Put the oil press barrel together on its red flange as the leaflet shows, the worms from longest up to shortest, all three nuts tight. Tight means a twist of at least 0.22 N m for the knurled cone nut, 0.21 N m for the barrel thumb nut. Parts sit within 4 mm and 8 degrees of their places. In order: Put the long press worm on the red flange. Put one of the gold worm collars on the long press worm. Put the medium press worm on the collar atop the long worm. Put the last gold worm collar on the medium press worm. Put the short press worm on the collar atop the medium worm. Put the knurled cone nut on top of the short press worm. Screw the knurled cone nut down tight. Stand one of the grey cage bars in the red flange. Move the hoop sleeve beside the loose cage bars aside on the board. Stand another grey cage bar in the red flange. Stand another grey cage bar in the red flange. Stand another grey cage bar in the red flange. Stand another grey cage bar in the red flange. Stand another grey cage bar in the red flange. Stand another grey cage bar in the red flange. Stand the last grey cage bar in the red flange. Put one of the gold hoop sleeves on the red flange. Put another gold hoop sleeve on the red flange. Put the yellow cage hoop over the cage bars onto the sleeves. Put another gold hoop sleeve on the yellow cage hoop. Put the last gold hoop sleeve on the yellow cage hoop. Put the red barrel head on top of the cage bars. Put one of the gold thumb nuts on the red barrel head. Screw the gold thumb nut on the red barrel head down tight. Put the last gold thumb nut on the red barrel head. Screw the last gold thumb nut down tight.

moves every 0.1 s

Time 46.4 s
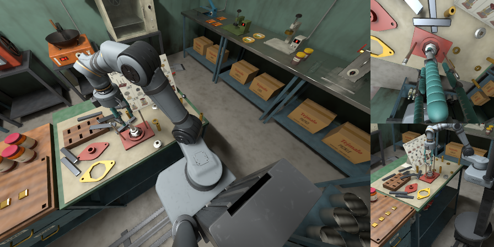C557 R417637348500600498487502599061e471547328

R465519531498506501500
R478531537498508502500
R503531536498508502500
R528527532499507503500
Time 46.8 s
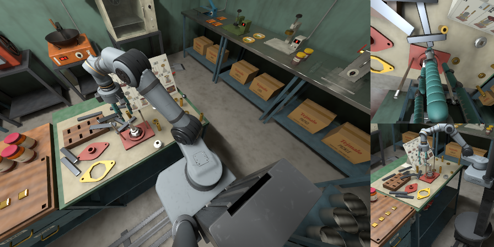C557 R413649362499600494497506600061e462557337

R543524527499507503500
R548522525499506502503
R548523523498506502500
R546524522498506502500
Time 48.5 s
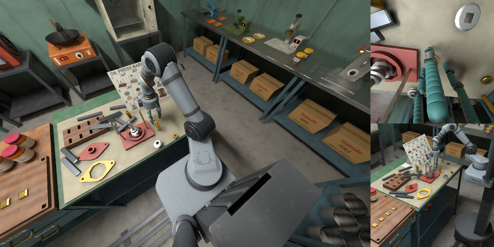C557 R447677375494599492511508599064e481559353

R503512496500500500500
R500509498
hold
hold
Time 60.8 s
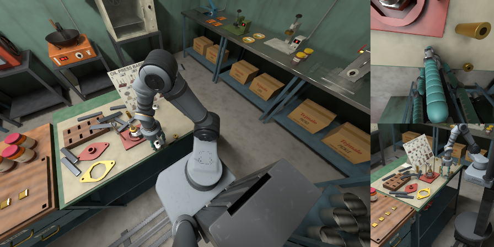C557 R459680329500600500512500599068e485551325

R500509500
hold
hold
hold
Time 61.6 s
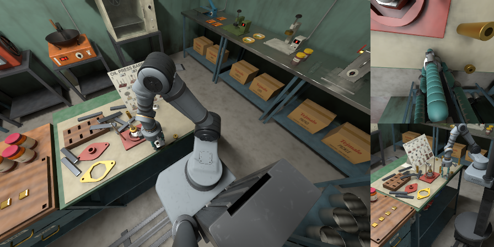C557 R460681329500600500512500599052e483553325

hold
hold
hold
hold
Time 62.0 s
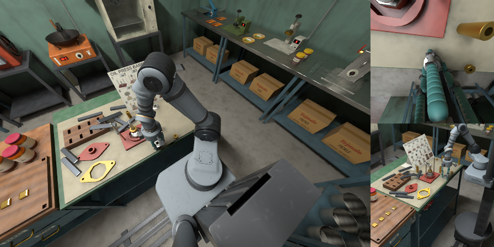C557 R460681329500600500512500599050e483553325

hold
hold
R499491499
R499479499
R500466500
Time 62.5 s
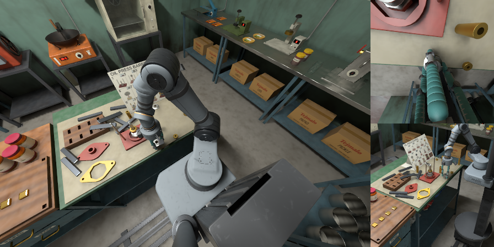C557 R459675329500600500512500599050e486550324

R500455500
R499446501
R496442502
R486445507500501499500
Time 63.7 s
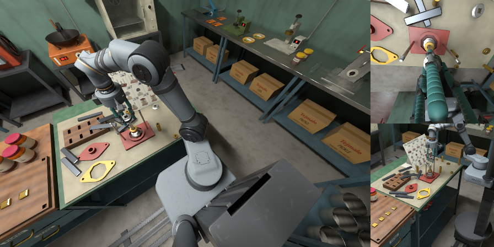C557 R423635345501600499513501599050e479547328

R490512505
R497509502
hold
hold
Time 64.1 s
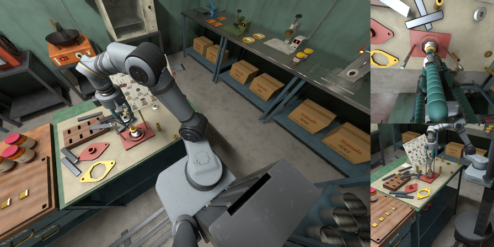C557 R422638346500600499513501599050e476549329

hold
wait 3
R500501499500501500500
R501503499500502500500
R501504499
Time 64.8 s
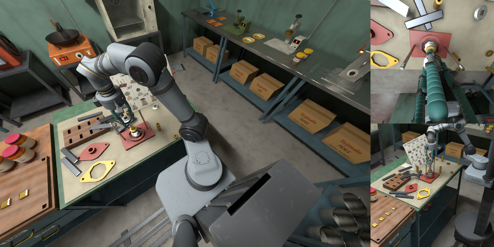C557 R422639345501600499515501599050e476549329

R501504499500502500500
R501504500
R501504500
R501504500
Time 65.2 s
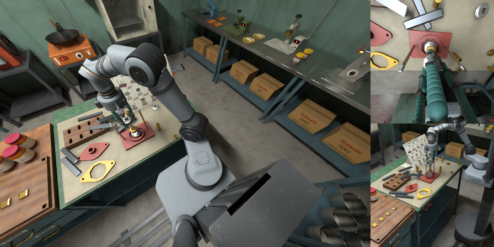C557 R422641345501600499517501599050e476549329

R500504500
R500504500
R500504500
R500504500
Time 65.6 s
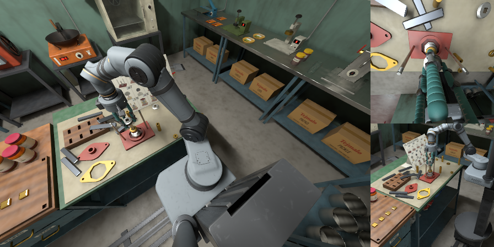C557 R422643345501600499517501599050e475550329

R500504499
R500505499
R500505500
R500504500
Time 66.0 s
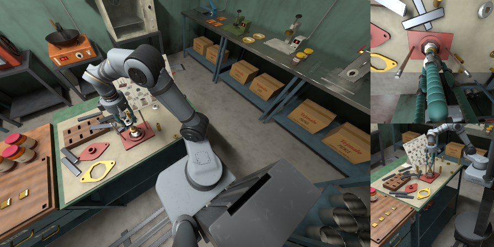C557 R422646345501600499517501599050e475550329

R501504500
R501503499
hold
hold
hold
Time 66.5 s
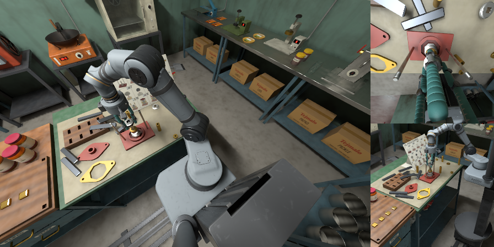C557 R422647345501600500517500599050e474550329

R500507498e498507502
R500515498499500499500e496509503
R500520498
R500521498
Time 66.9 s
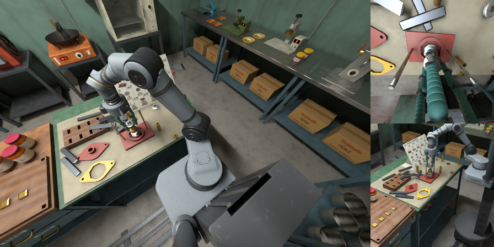C557 R422652345501600499516501599050e473553330

R500516498
R500510498
R500507498
R500506498
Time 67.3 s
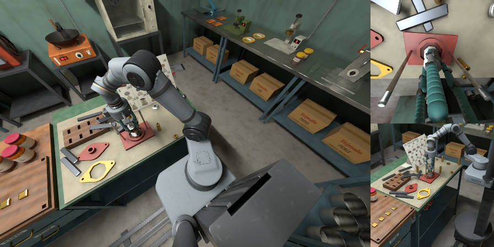C557 R422658345501600499516501599050e471555331

hold
R500501498
hold
hold
R500500498499500500515
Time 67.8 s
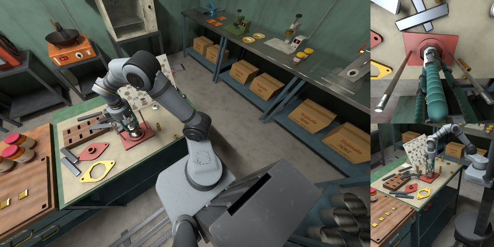C557 R422659345501600499516501599050e471555331

R500500498499500500511
hold
hold
hold
hold
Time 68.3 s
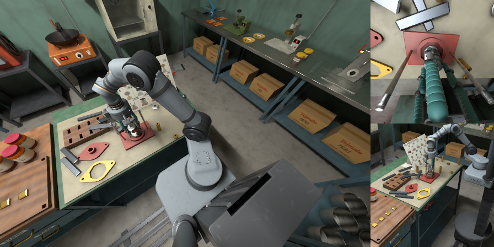C557 R422659345501600498517501599062e471555331

hold
hold
R500495500
R500488500
R500477500
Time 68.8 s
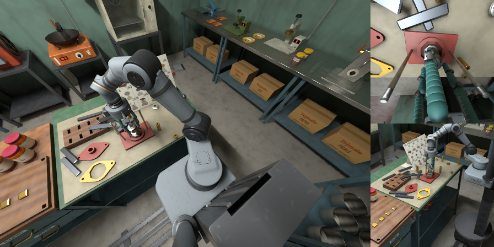C557 R422655345501600498516502599062e472554331

R501466500
R501457500
R500450500
R501446501
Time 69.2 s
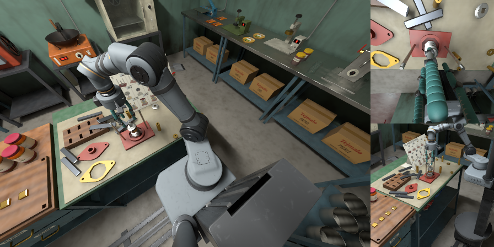C557 R422635345500600498516502599062e476549329

R502443502
R513453508
R529472519
R541494528
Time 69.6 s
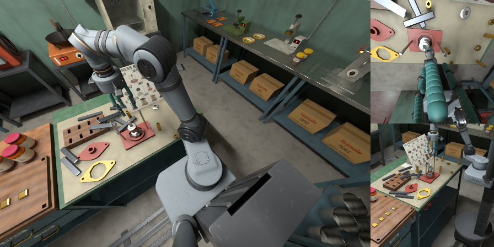C557 R431619351500600498516502599062e483545328

R546512531
R546523530
R545526529501500499500
R544525529
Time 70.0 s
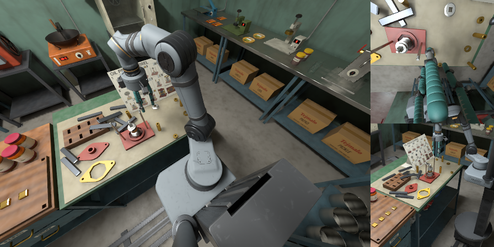C557 R450629364501600499516501599062e496543332

R544525529
R545525530
R545525530
R545525529
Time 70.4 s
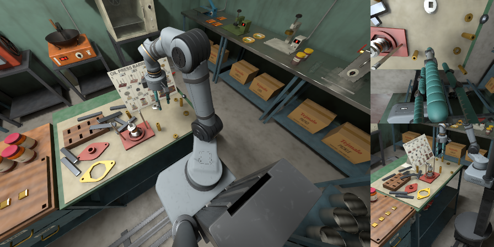C557 R469640377501600498516501599062e506544337

R545525529
R544525529
R544526529501500500500e521510519
R542530527
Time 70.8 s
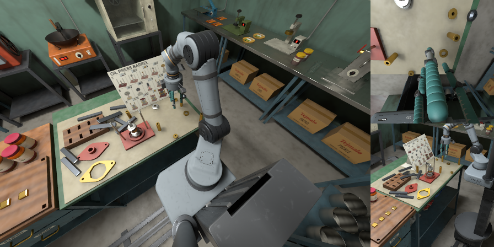C557 R488651390501600499516501599062e514547346

R538535525
R529539519
R518540512
R509534506
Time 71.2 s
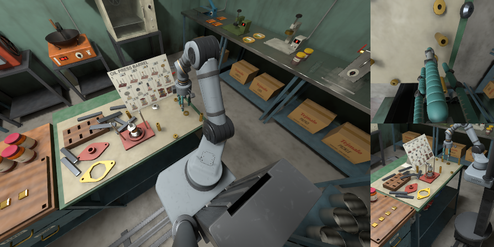C557 R499668397501600498516502599062e518554356

R503524502
R499514500
R499506500
hold
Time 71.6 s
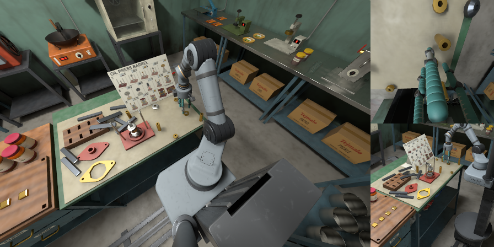C557 R500674397501600499516501599062e517558360

hold
hold
hold
R505505494500500501500
R509510488
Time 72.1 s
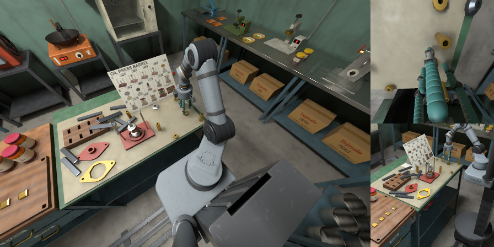C557 R501675395500600499516501599062e517557359

R509513488501500501500
R506514492
R503512496
R501509499
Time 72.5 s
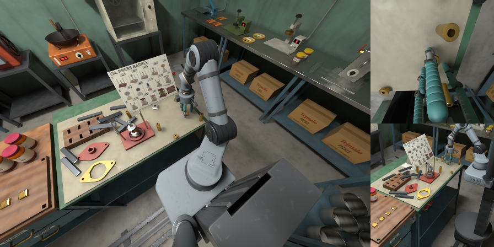C557 R503680393499600500516500599061e518559360

hold
R500501500
R500500500500500500473
hold
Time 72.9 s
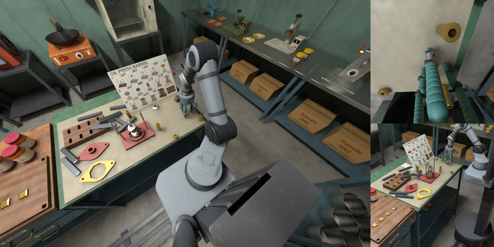C557 R503681393499600500516500599057e518559361

hold
hold
hold
hold
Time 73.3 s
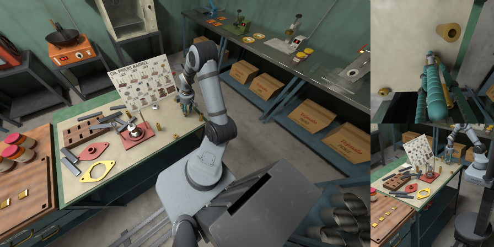C557 R503681393499600500516500599041e518559361

hold
R500500500500500500493
R500500500500500500504
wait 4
R500490500
R498481499
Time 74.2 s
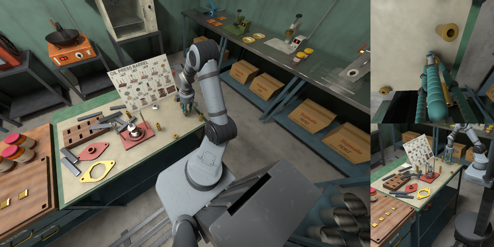C557 R503678393499600500516500599041e519558360

R489474490
R478473479
R468475469
R462478462499500499500
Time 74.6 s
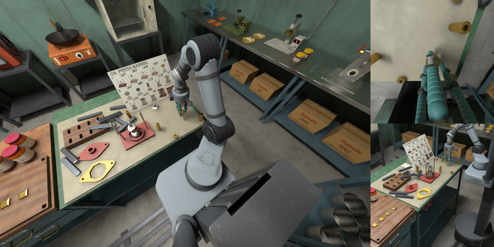C557 R493667383500600501516499599041e516551350

R459480460
R458480459
R458480459
R459481459
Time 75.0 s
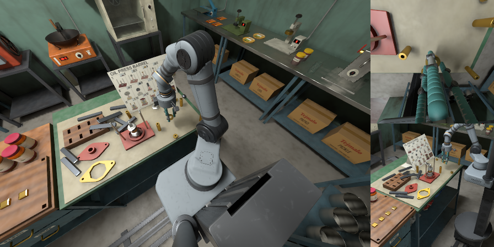C557 R475658365501600501516499599041e509545337

R459481459498501500500
R458481459
R458480459
R458480459
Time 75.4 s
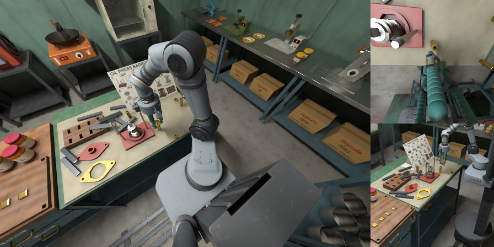C557 R458650347501600500517500598041e502542328

R458480460
R458481461
R456479468e477504491
R454476479
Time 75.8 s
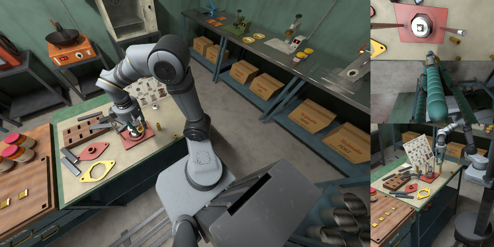C557 R439640332501600500517500598041e493542322

R457476504
R462479528
R471489538
R479499535
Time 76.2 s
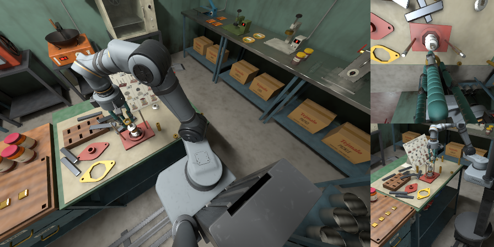C557 R424634341502600498517501599041e480546325

R488508523501501501500
R495512511
R499509505
R500504502
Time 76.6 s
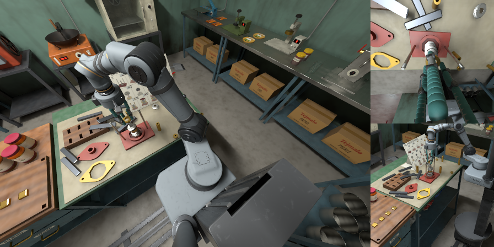C557 R422637345501600499518501598041e476548328

hold
hold
hold
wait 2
R501501500
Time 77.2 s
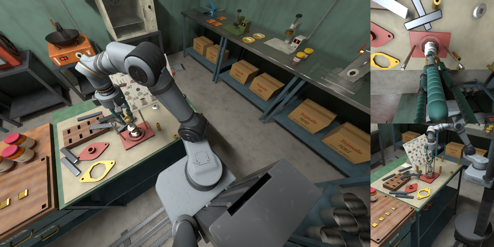C557 R422638346501600499518501598041e476548328

R501503499500499500500
R501504499
R501504499
R501504499
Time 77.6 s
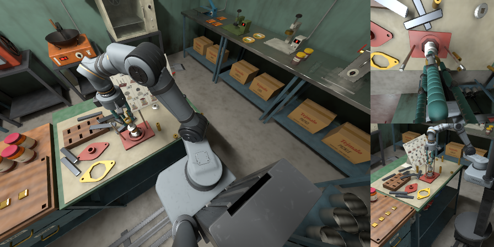C557 R422639345501600499517501599041e476548328

R501505499
R501505500
R500505500
R500505500
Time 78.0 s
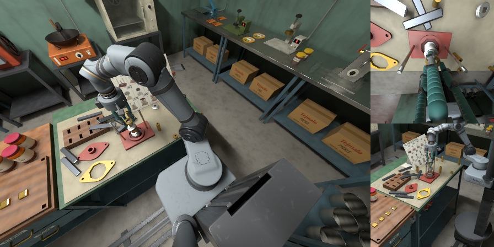C557 R422642345501600499517501598041e475549329

R500505499
R500504500
R500504500
R500505500
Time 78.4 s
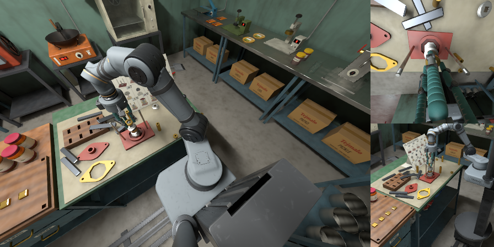C557 R423644345501600499517501599041e475549329

R500505500
R500504500
R500504500
R500504500
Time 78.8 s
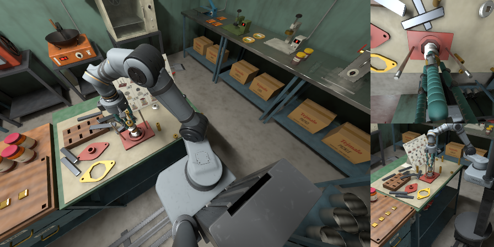C557 R422646345501600499517501599041e474550329

hold
hold
hold
R500504500
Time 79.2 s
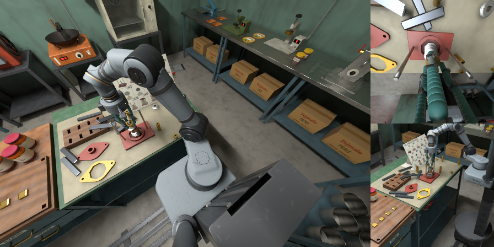C557 R422646345501600499517501598041e474550329

R500508500
R500509500
R500507500
R500505500
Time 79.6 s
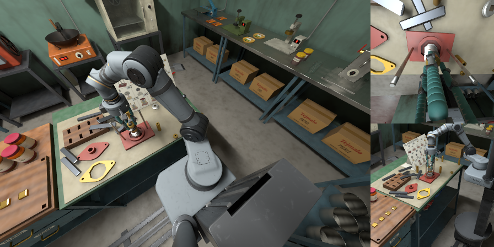C557 R422650345501600499517501598041e473551330

R500505500
hold
hold
hold
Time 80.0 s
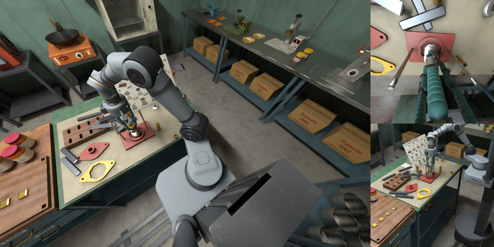C557 R422651345501600499517501598041e473551330

R500500499500500500514
R500500500500500500513
R500500500
hold
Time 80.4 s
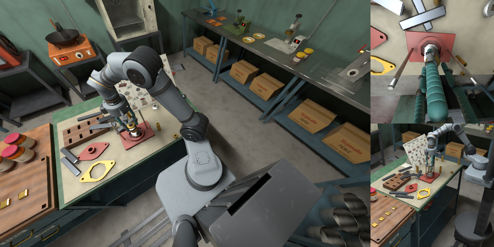C557 R422651345501600499517501598054e473551330

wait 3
R500499500
R500495500
R500488500
R500478500
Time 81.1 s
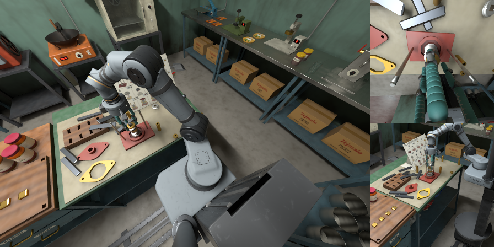C557 R422649345501600499517501598054e474551329

R500467500
R498462506500503500500
R494463516500507499500
R488478530500513499503
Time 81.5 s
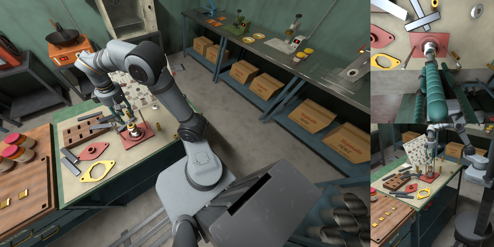C557 R421633348500600499522501598054e475548329

R481502542500519499500
R480519550500523500506
R483526553501523500500
R493527552501522500500
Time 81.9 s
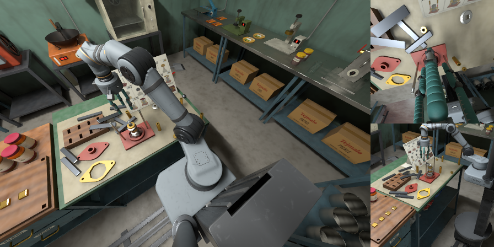C557 R414638368501600498551501586060e464557339

R505528550501523501500
R519528548502523501504
R531527544502522501500
R538526540501521501500e525509525
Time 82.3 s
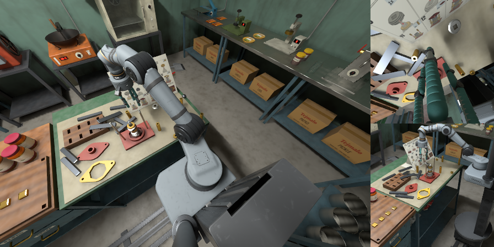C557 R420650388501600499576500565064e464565351

R540525537501520501500
R541524536501520501504
R540524535500521501500
R537523532500519500500
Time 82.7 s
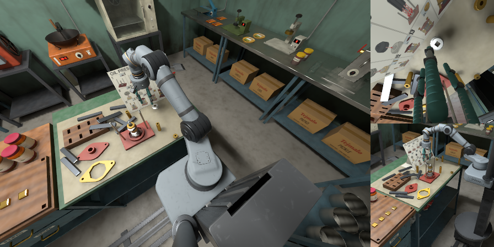C557 R435659401500600499591500542068e475569362

R532523528501516500500
R523520520501512500500
R514516511
R506510506
